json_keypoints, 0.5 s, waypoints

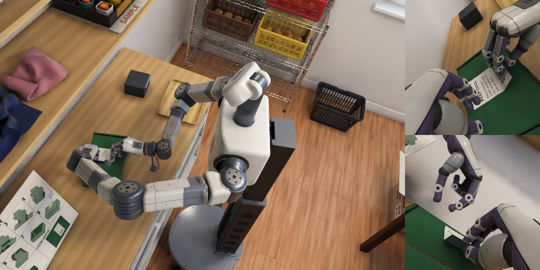R 533 -43 953, 72 3 -69, 69 3 72, 0, tips 15 43 124, 23 53 125, 6 54 124, -10 43 56, -22 41 51. L 605 32 982, 0 -7 -100, -5 100 -7, 20, tips 15 -29 124, 23 -64 125, 6 -64 125, -10 -40 66, -21 -39 59. Base. Camera 275 860 2366, -7 -61 -79, -98 -9 15
{"right": {"points": [447.0, -46.2, 1036.2, 526.4, -42.9, 945.8, 540.3, -42.3, 960.2], "thumb": [14.5, 42.5, 123.6], "index": [23.4, 53.3, 125.0], "middle": [6.1, 54.2, 124.4], "ring": [-9.9, 43.2, 56.1], "little": [-21.7, 41.3, 50.8]}, "left": {"points": [605.7, 40.6, 1101.8, 604.5, 51.6, 980.6, 606.4, 11.9, 983.6], "thumb": [14.8, -29.2, 124.4], "index": [23.4, -64.1, 125.1], "middle": [6.3, -64.1, 125.1], "ring": [-9.7, -40.5, 65.6], "little": [-21.0, -38.7, 59.3]}, "base": [0.0, 0.0, 0.000]}

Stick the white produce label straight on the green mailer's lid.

{"right": {"points": [446.5, -45.6, 1036.6, 525.8, -42.2, 946.0, 539.7, -41.5, 960.4], "thumb": [15.5, 53.2, 119.8], "index": [21.8, 46.9, 122.2], "middle": [5.8, 49.8, 122.3], "ring": [-10.1, 42.6, 55.7], "little": [-21.3, 41.3, 50.7]}, "left": {"points": [608.4, -34.2, 1061.7, 606.9, -1.9, 944.4, 608.8, -41.5, 940.3], "thumb": [14.6, -29.0, 124.4], "index": [23.4, -63.7, 125.1], "middle": [6.1, -63.6, 125.1], "ring": [-9.8, -40.9, 65.1], "little": [-20.7, -38.7, 59.3]}}
